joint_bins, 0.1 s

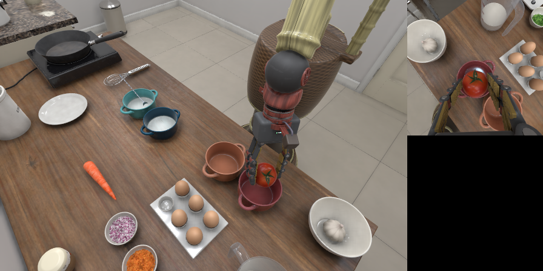R joints -22 38 -1 110 22 21 128, 607 275 121, 16 21 -96, 81 -58 1, 63. Torso joints 251. Camera 938 374 643, -44 -45 -78, -73 68 2

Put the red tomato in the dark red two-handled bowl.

128 128 128 128 128 128 128 120 128
